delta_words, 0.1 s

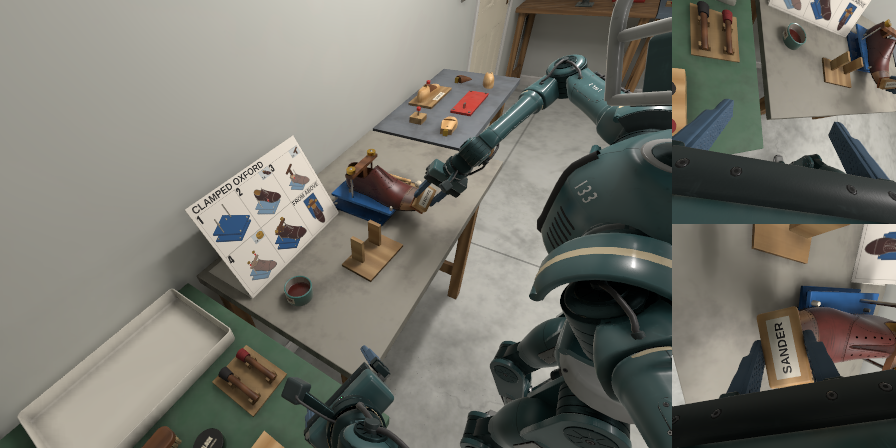R 206 672 844, -49 84 23, -81 -54 22, 43. L -43 557 251, -17 68 71, 75 -38 55, 110. Base. Camera 1634, -6 66 74, 100 9 0

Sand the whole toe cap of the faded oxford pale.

R right 13 down 9 near 2 tipaway 0 close 10 L right 0 B500500500
